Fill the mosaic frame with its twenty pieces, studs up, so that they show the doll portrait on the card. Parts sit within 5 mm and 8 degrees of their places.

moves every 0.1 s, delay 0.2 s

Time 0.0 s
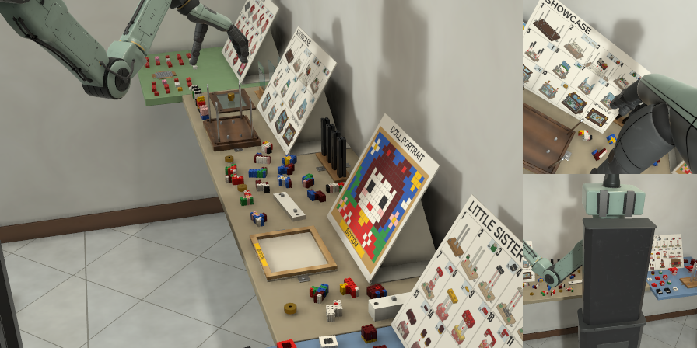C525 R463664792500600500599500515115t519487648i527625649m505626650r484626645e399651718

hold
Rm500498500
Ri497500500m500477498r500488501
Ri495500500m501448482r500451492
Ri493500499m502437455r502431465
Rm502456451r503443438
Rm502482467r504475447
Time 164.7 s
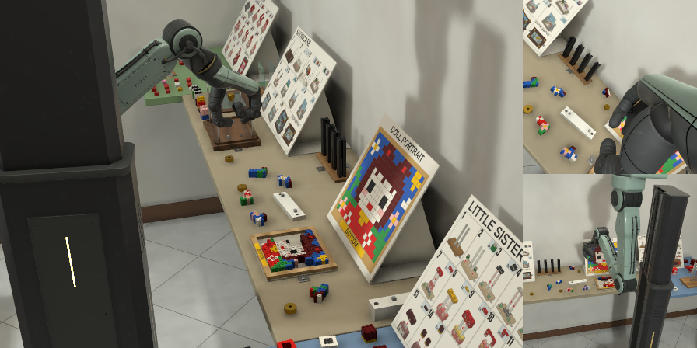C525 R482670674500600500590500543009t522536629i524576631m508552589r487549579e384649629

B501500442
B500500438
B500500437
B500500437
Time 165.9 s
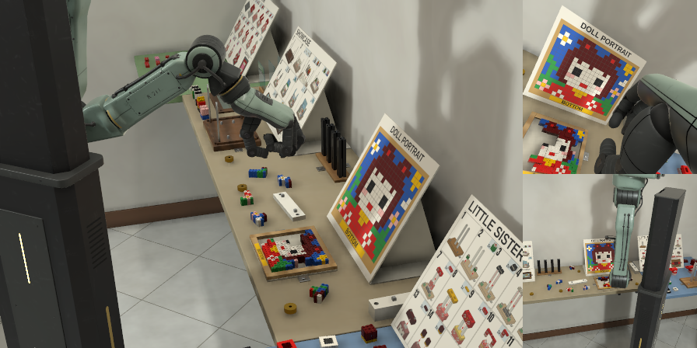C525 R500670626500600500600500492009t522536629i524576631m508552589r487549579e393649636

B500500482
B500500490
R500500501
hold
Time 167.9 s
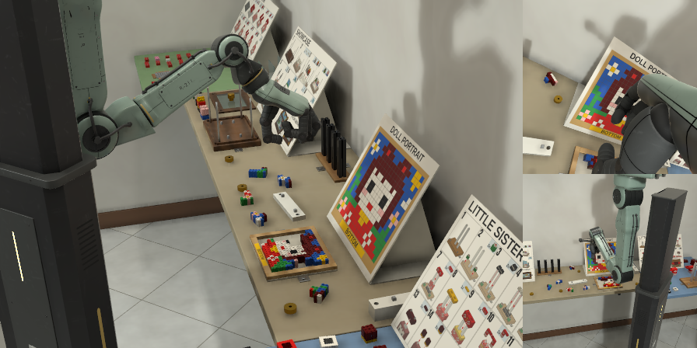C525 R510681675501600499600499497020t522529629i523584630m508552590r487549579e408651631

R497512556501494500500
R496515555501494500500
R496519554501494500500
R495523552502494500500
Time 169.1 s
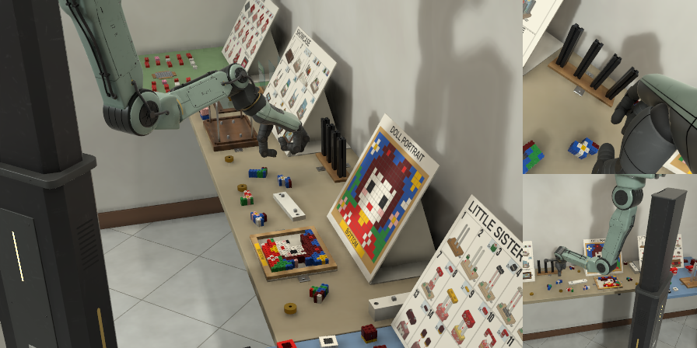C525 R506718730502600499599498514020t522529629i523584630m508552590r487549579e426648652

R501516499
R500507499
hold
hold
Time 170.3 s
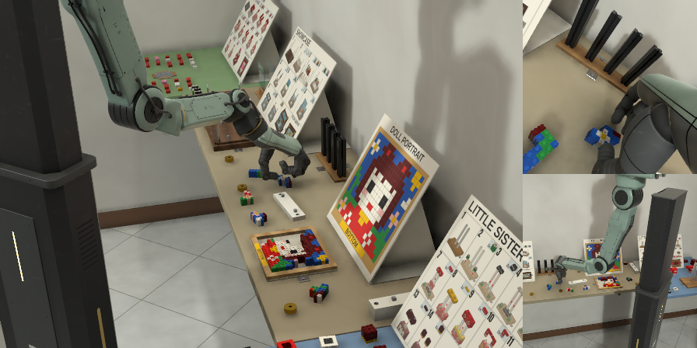C525 R506731729502600500599498514020t522529629i523584630m508552590r487549579e428647655

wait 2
Rt500504500i500497500
Rt500505500i500495500
hold
Ri501495500
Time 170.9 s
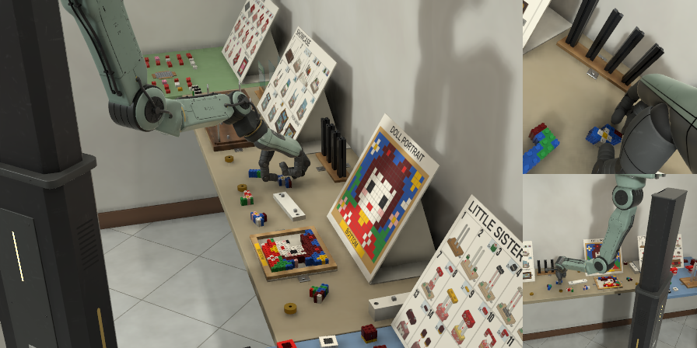C525 R506732729502600500599498514017t522531629i523582630m508552590r487549579e428647655

Rt500501500i501495500
Rt500498499i500499499
Rt500501498i500498498m500500498r500500498
Rt501504498i501497498m500499496r500500496
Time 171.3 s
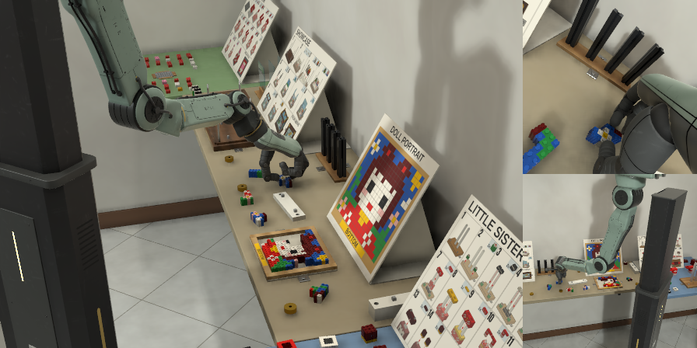C525 R506732729502600500599498514013t522533629i524578631m508552590r487549579e428647655

R500497501
R500490500t501506498i501494498m500500496r500500497
R502487496500502500500m500500496r500500497
R505488490500506500500m500500496r500500497
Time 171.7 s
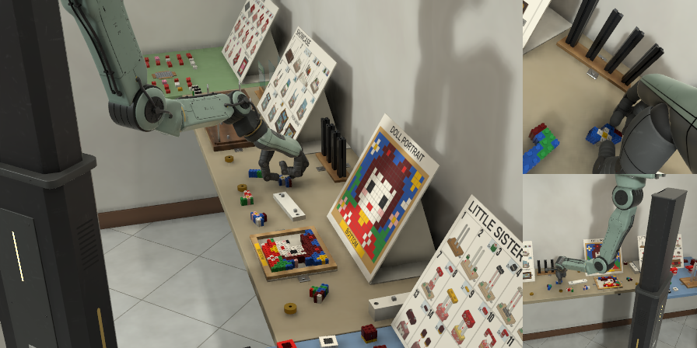C525 R506731729502600500599498514012t523533629i524578630m508551586r487549576e427647654

R507491482500513500500m500500496r500501497
R508493473500521500500t500505498m500500496r500501497
R509494465500527500500
R510494457500532500500m500501497r500501497
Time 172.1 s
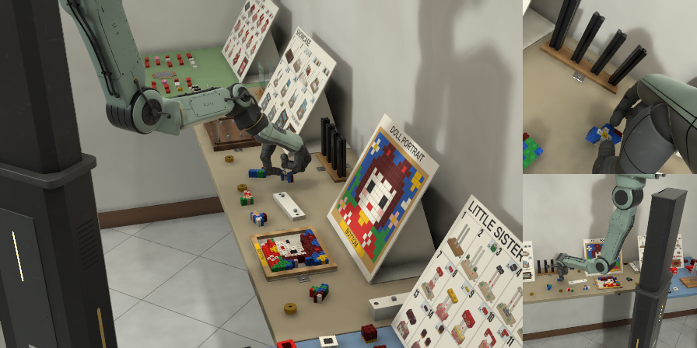C525 R509726723502600500600498499013t523533629i524578630m508552580r487549572e427648652

R509495451500535500500
R507496447500535500500
R506496444499534500500m500502499r500501499
R504497443499533500500
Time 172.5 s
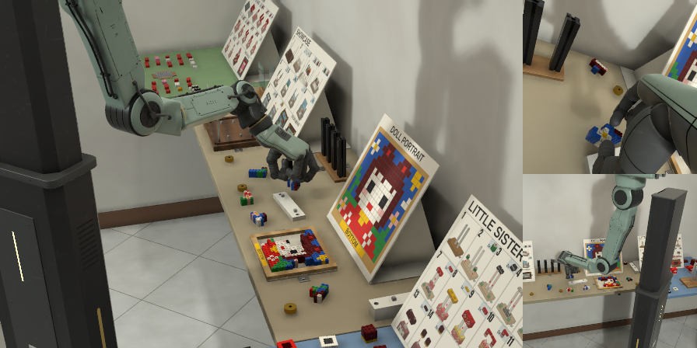C525 R512723704502600501588499452013t523533629i524578630m508553577r487551568e427648650

R502498445499531500500
R501498448498528500500
R500498453498524500500
R500499459499521500500
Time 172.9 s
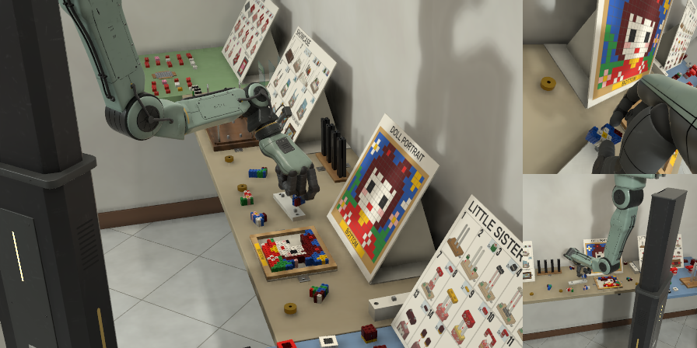C525 R513722679502600501555499417014t523533629i524578630m508554576r486551568e427649646

R500501465499518500500
R499501471499515500500
R499503478499510500500
R499507487
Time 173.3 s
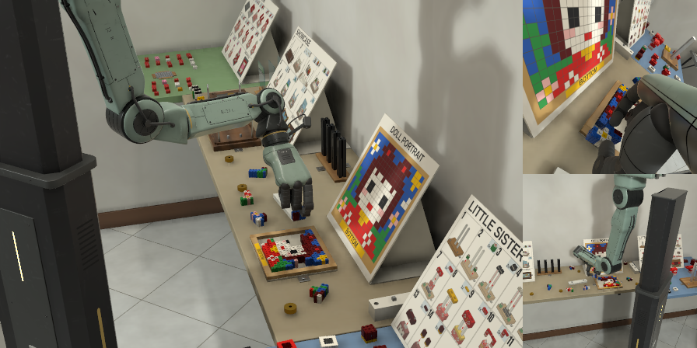C525 R513722662503600500528499404014t523533629i524578630m508554576r486551568e428649643

R499508494499501500500
hold
hold
R500500500
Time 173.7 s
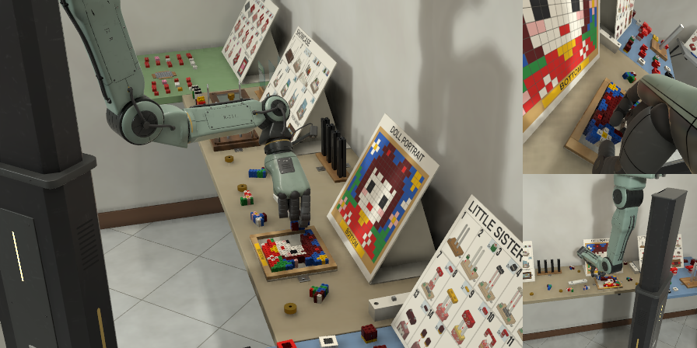C525 R512724657502600499521498402014t523533629i524578630m508554576r486551568e428649643

hold
R500501500
R501502500500500499500
R501502500
R500503500
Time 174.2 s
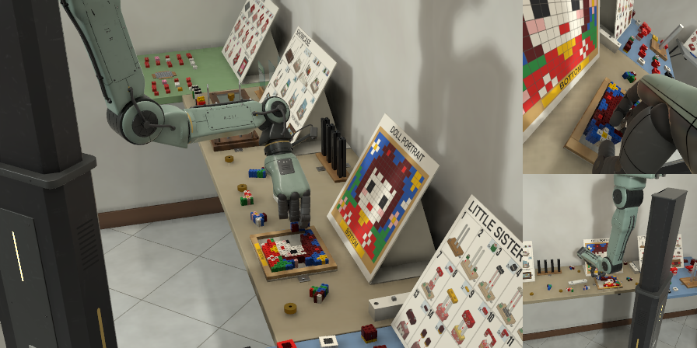C525 R512725657503600499521498402014t523533629i524578630m508554576r486551568e428649643

R500504500
R500505500
R500505500
R500504499
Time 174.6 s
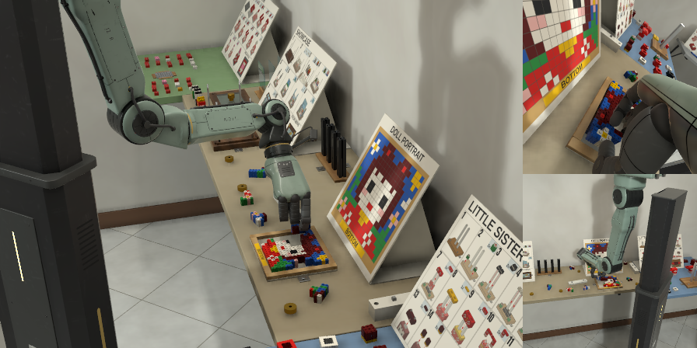C525 R512727657503600499521498402014t523533629i524578630m508554576r486551568e429649643

hold
R500501500
R500502500
R500504500
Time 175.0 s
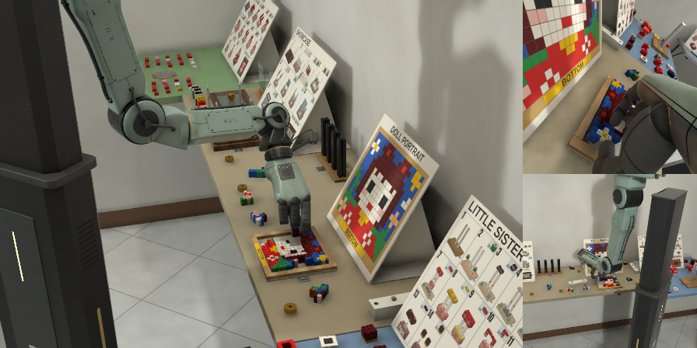C525 R512728656503600499521498402014t523533629i524578630m508554576r486551568e429649643

R501504500
R501503501
R501501502
R501500501
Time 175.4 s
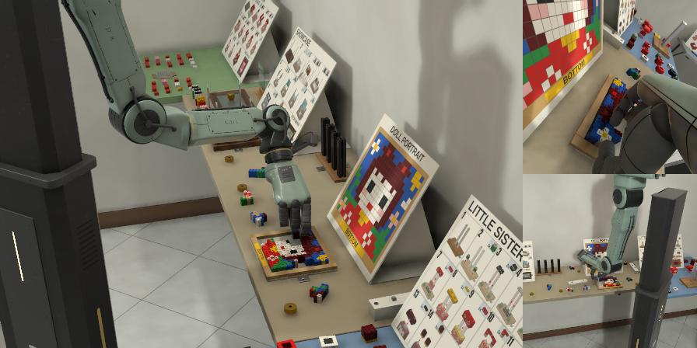C525 R513729656503600499521498402014t523533629i524578630m508554576r486551568e429649643

hold
hold
hold
Rt499503499i500497499
Rt501500500i500499500
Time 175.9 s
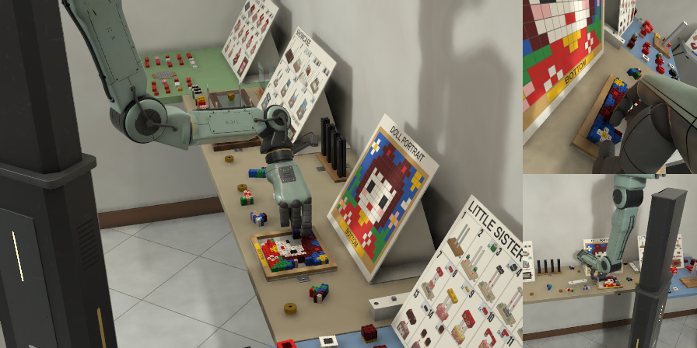C525 R513729657503600499521498402014t523533629i524578630m508554576r486551568e430649644

Rt500499500i500501500
hold
Rt500498500i500502500
Rt499496500i499505500m500499506r500498505
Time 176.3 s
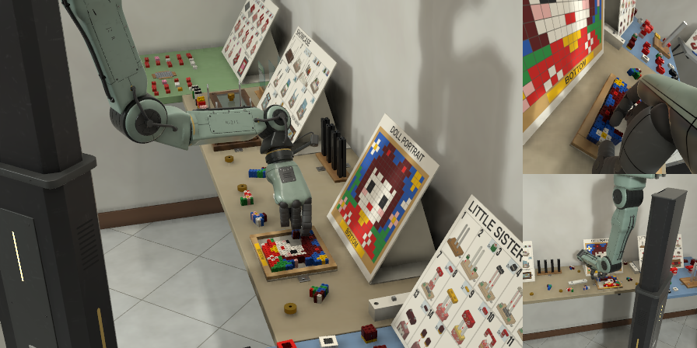C525 R513729657503600499521498402015t523533629i523579630m508554576r486551568e430649644

Rm500498509r500497508
Rm500498509r500497508
Rm500500507r500499506
Rm500500504r500500504
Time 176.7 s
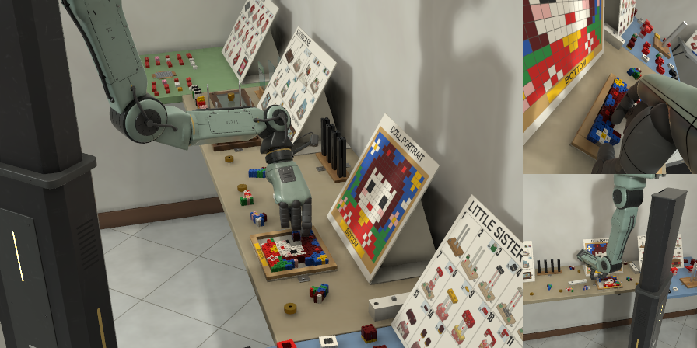C525 R513729657503600499521498402020t522529629i523584630m508552585r487548575e430649644

R499495499m500500503
R498487496
R497483486
R496485473
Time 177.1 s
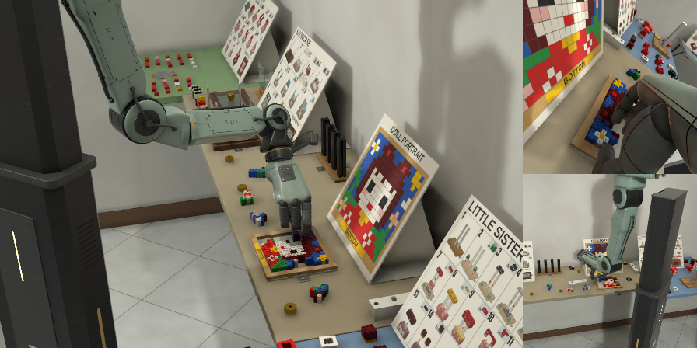C525 R513727656503600499521498402020t522529629i523584630m508552589r487548579e428649643

R499488461501496500500
R505491454502487501500
R512493455502480501500
R517495460502478501500
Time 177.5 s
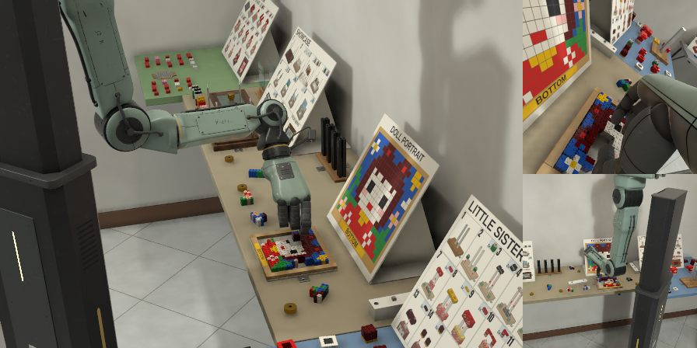C525 R512721641502600501530501405020t522529629i523584630m508552590r487548579e419651636

R521496465502478501500
R525496468501478501500
R528497471501478501500
R531497473501478501500
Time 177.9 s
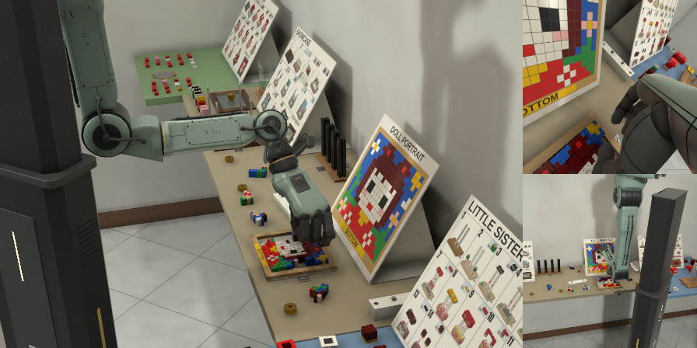C525 R521719624498600506560506420020t522529629i523584630m508552590r487548579e415651633

R534496474501478501500
R537496475501478502500
R541496476501478502500
R545496477501478502500
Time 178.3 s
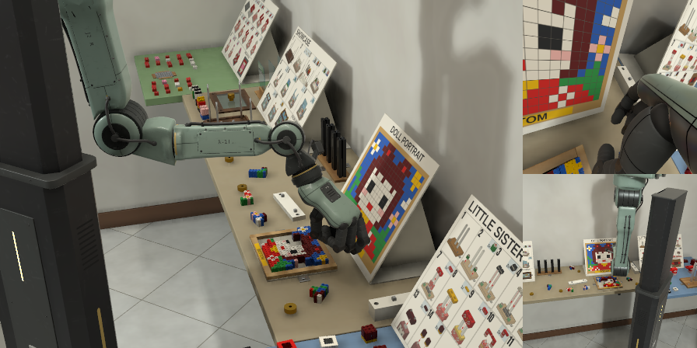C525 R535718612492599506583510445020t522529629i523584630m508552590r487548579e427650631

R546496478500478502500
R546496481500480502500
R543497485500482502500
R538497488500484501500
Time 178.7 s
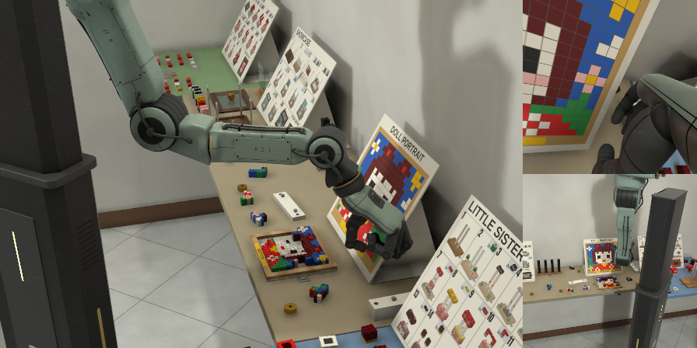C525 R557716601485599503597515479020t522529629i523584630m508552590r487548579e449643623

R533498490500487501500
R526501493500492500500
R519504495
R510504498
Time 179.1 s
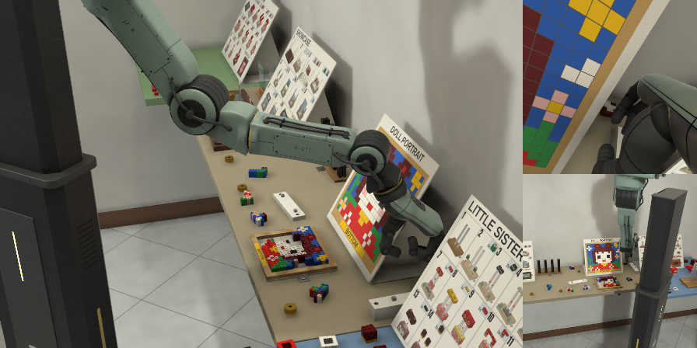C525 R569716597483599501598517495020t522529629i523584630m508552590r487548579e469632616

R503501500500500500500
hold
hold
Rt500499500i500501500
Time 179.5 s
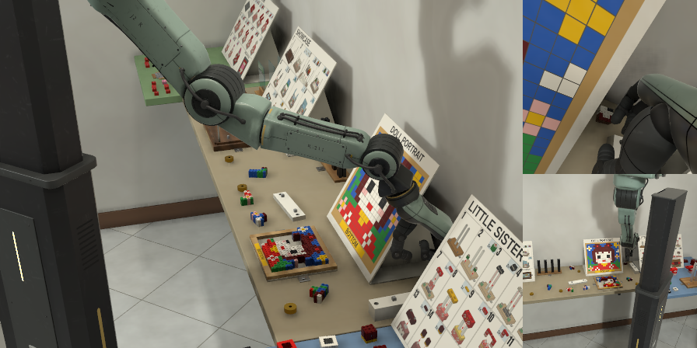C525 R571717597483598501598517496020t522529629i523584630m508552590r487548579e473629615

Rt500496500i499504500
Rt499492503i499508503
Rt495491509i498507507
Rt496490513i498510513
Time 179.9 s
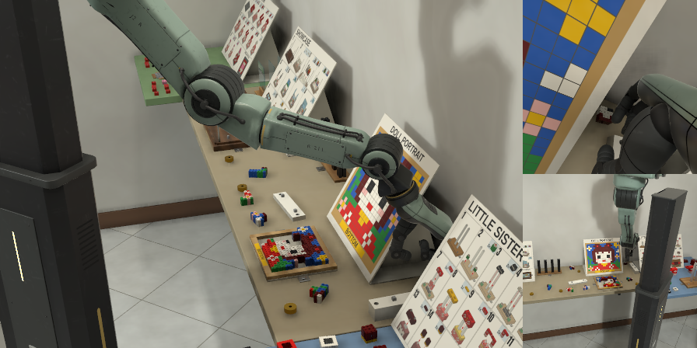C525 R571717597483599501598517495027t522524630i522588631m508552590r487548579e473629615

R500500500t499492514i499507515
Rt503491510i499510511
Rt503489506
Rt503489502i500511501
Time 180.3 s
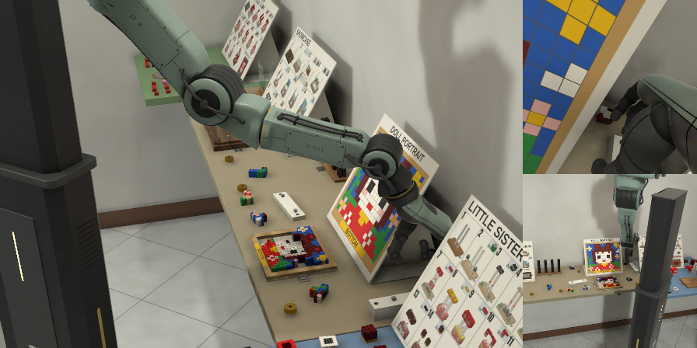C525 R571717597483599501598517495046t519512646i520601649m508552590r487548579e473629615

Rt502489501i500512500
Rt501488500i500513500
Rt497489499
Rt497490498i500508498
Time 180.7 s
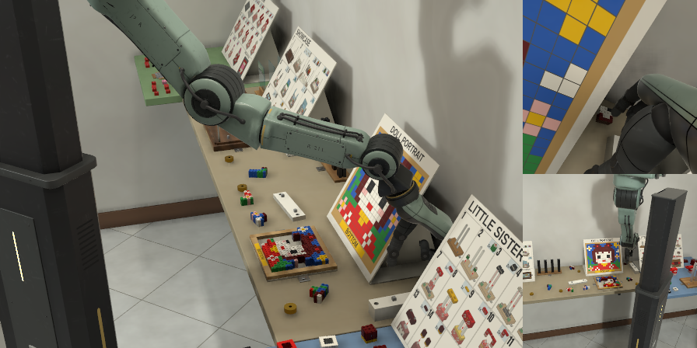C525 R571717597483599501598517495069t522497649i519617650m508552590r487548579e473629615

hold
hold
Rt500499500
hold
hold
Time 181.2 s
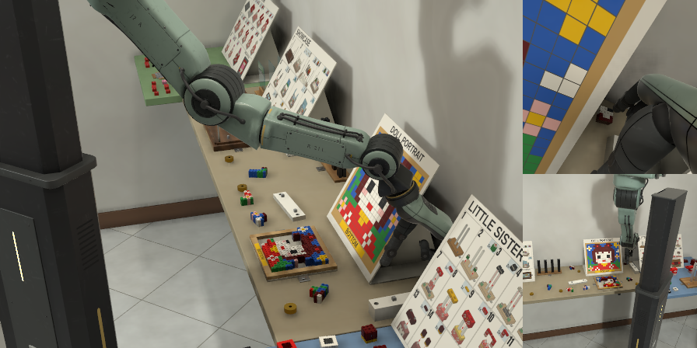C525 R571717597483599501598517495082t519487647i519622649m508552590r487548579e473629615

hold
R500507502
R499513504
R499513503
R500511501
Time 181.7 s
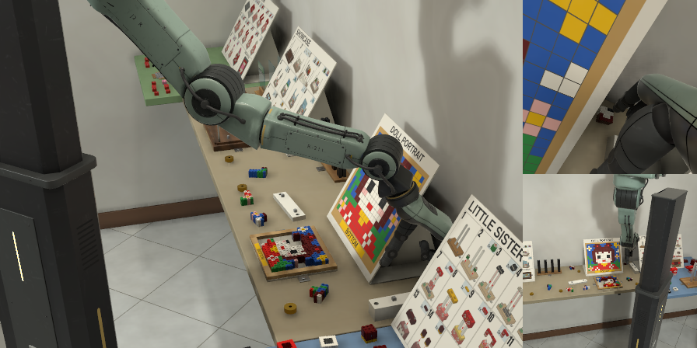C525 R571719597483598501598517495081t519487647i519622649m508552590r487548579e474628615

R500508500
R500506500
hold
R499501500i501503499
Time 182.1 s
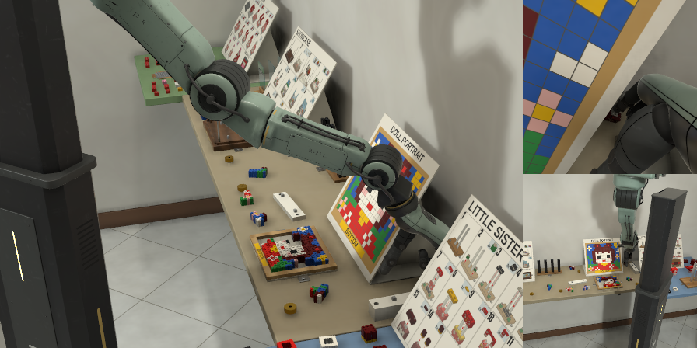C525 R571724598483598501598517495081t520487647i519622649m508552590r487548579e476626614

R497502500i501504499
R496501500500500500500i501504499
R492501501i500504499
R488501502
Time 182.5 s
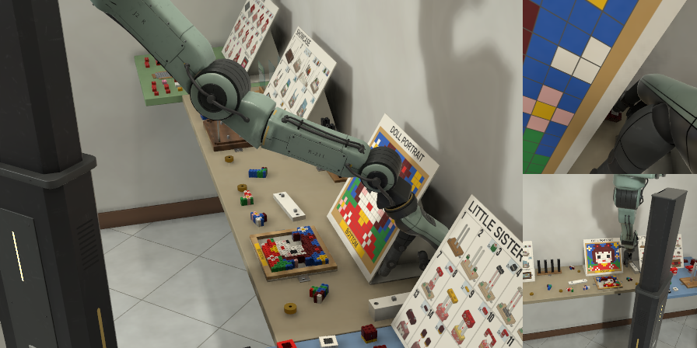C525 R571724598483599501599517495082t520487647i520624649m508552590r487548579e475627615

R484501502
R481501502
R478500502i501500500
R475501501
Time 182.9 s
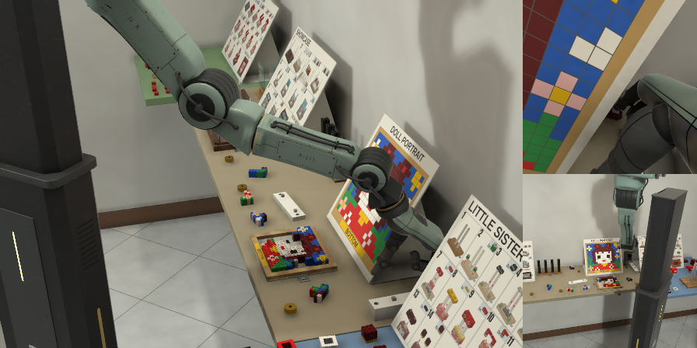C525 R566724598484599501599516495083t520487647i520626648m508552590r487548579e466634617

R473501501
R471501501
R470501500i499502499
R469501498
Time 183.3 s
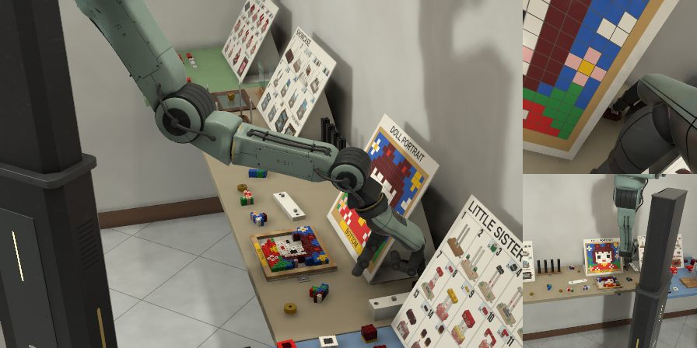C525 R555724599484599501599516495082t520487647i520624649m508552590r487548579e452642620

R470501496
R471501495i500503499
R471501496i500504499
R471501498
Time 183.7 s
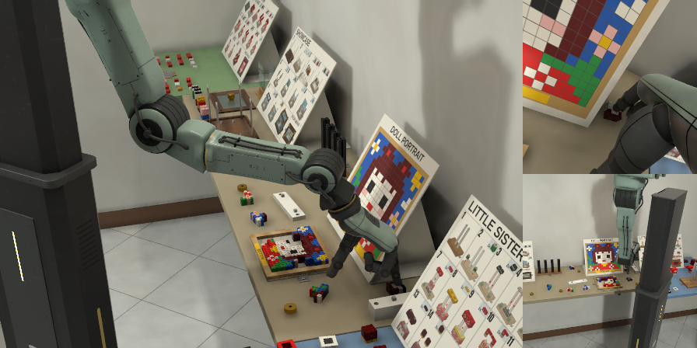C525 R542724598484599501599516495082t520487647i520623649m508552590r487548579e439647623

R473501501
R474501502
R476501503i500499500
R480501504
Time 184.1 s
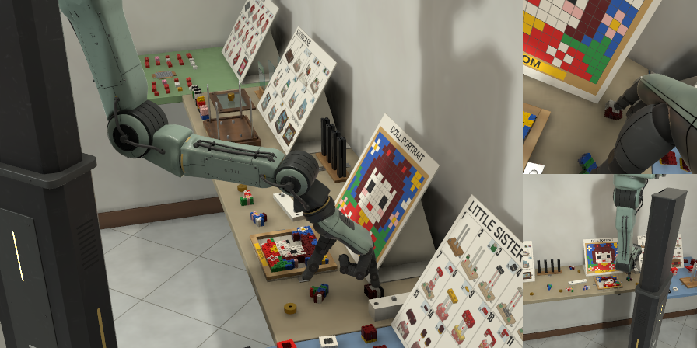C525 R529724598484599501599516495084t520487647i519628647m508552590r487548579e428649626

R484501504i500498501
R487501504
R490500503i500497501
R494500502
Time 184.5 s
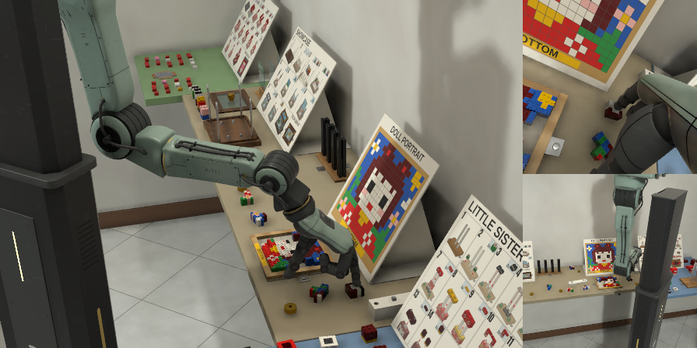C525 R521724600484599501599516495084t519487647i519627647m508552590r487548579e421650629

hold
R499499500
R499495500i501498501
R500490500
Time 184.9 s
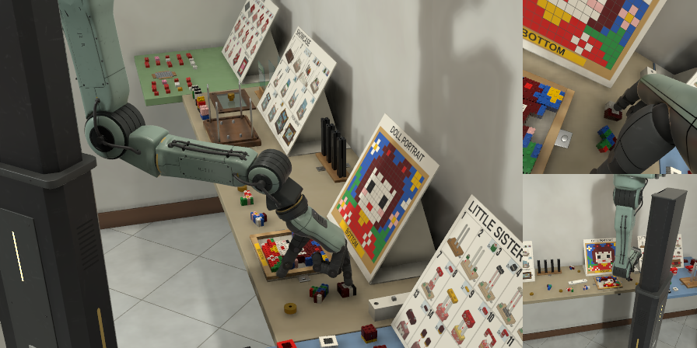C525 R519724600484599501599516495083t520487647i519625648m508552590r487548579e420651629

R501486500i501500500
R500485500i500501500
R500491500
hold
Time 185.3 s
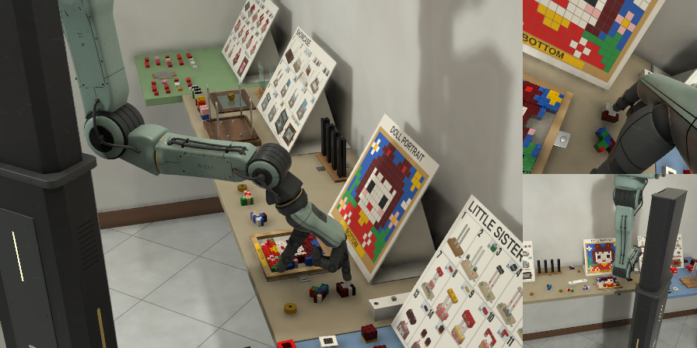C525 R519720600483599501599517495082t520487647i520624649m508552590r487548579e419651630

hold
R500497498500502500500t500502501i499494502
R501495496500506499500t500505501i499490501
R502498495500514498500t500508501i500488501
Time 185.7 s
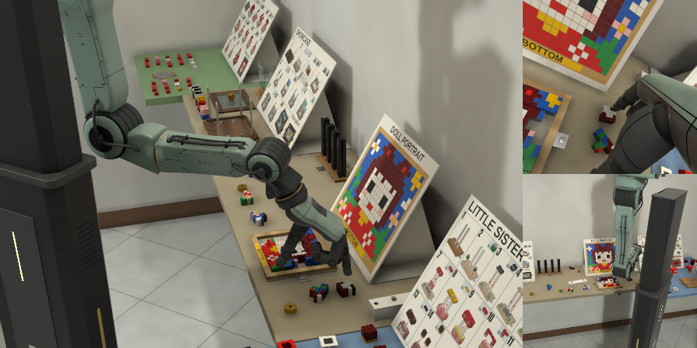C525 R519718600483599501598517495083t520487647i520625649m508552590r487548579e419651630

R504503495499523496500t500510501i500490500
R506505496499526496500t500510501i500491500
R507504497498526496500t500506500i500490499
R509503498498525496500t500504498i500489493
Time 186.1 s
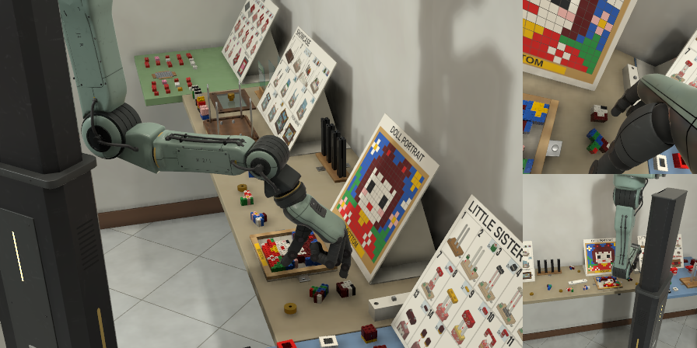C525 R521718598489599505593512465063t520499650i519608650m508552590r487548579e417651631

R510503500498524497500t500503498i501490488
R511502500497524497500t500506499i502491484
R512502501497524497500t500508500i502492488
R513502503497524497500t500509495i502491493
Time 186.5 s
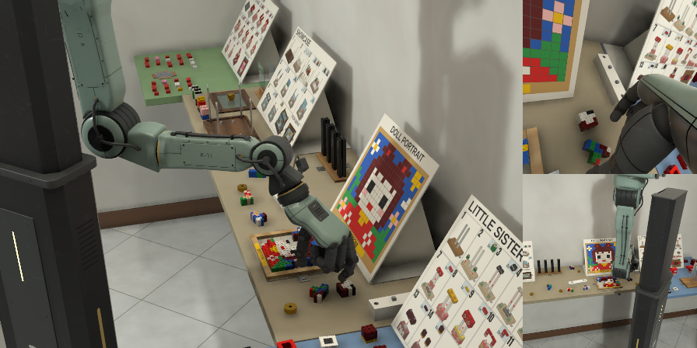C525 R525719597495600505576507436050t520504649i520594640m508552590r487548579e419651631

R514503503497525498500t501511488i501497498
R514506503497523499500t501511482i500497500
R512508503497520499500t502510486i500498500
R508511503497514499500t501509492
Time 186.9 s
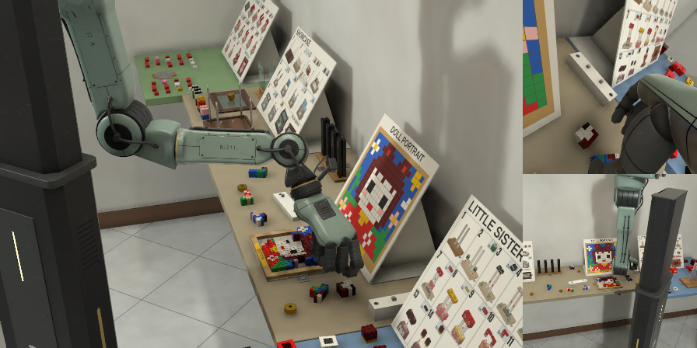C525 R531721598500600501547501412032t521518640i523586630m508552590r487548579e430649631

R504512502498508500500t499500502i500497499m500500499
R500507500500504500500t500497500i500499500m499500500
R500501500t501500499i500501500
Rm500500501
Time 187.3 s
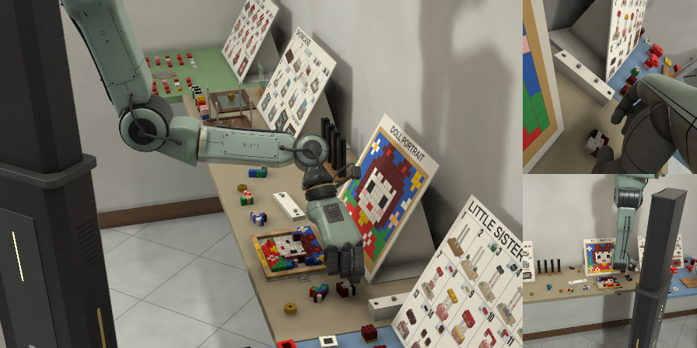C525 R534725599501600498530498405024t521525631i523583630m508552589r487548579e437648631

Rt500503499i500501500
R500502500t500501499i500499500
R499507501t500503499i500497499m500500498r500500499
R499511501t500502500i500500501m500501500r500500501
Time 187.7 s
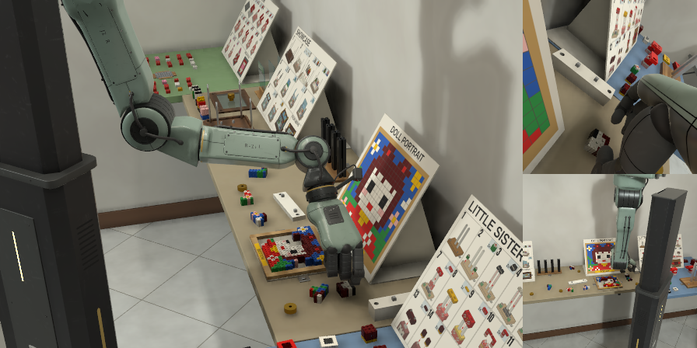C525 R534725599501600498529498404023t522526629i523584630m508552590r487548579e437648631

R499513500t500502500i500499500r500500501
R500511500i500501500m500500501
R500507500i500501500
R500504500
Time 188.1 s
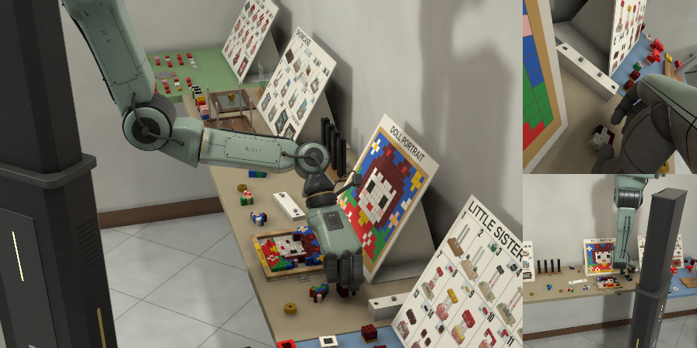C525 R533730599501600498529498404020t523529629i523583630m508553590r487548580e438647631

hold
hold
Ri500499500
R500500500t500504500i501496500
